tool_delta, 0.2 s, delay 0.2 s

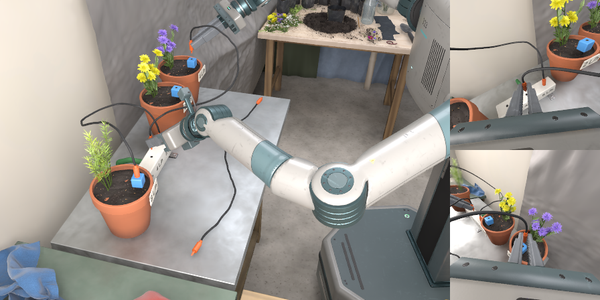R -108 658 1341, -81 51 -29, -38 -6 92, 11. L -204 764 973, -66 59 47, 62 7 78, 11. Base. Camera 879, -1 63 77, 100 1 0

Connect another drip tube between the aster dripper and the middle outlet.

R489499507501501508489 L489502510500499491489 B500500500
